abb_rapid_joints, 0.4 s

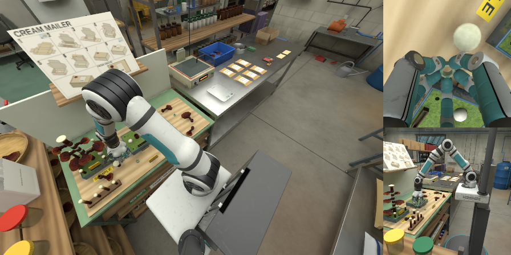R joints -18 36 111 12 30 36, 534 186 83, 2 12 -99, 88 -47 -4, 19, tips 0 -17 146, 17 -6 146, 10 15 146, -11 14 146, -17 -5 146. Torso joints 720. Base. Camera -9 134 856, 39 -44 -81, -74 -67 0
MoveAbsJ [-18.3,35.8,111.0,12.3,30.2,36.1], vmax, fine, tool0;
g_MoveTo 19.4;
Set_thumb [0.0,-17.1,145.9];
Set_index [16.5,-5.6,146.0];
Set_middle [10.3,14.8,146.0];
Set_ring [-10.8,14.3,146.2];
Set_little [-16.5,-5.3,145.6];
Set_torso [719.8];
Set_base [0.0,0.0,0.0];

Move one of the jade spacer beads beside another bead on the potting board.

MoveAbsJ [-20.1,37.0,118.6,16.7,21.8,34.5], vmax, fine, tool0;
g_MoveTo 4.3;
Set_thumb [0.0,-13.8,144.3];
Set_index [11.9,-4.0,143.8];
Set_middle [7.6,10.0,143.2];
Set_ring [-6.5,10.3,143.5];
Set_little [-12.8,-4.2,143.9];
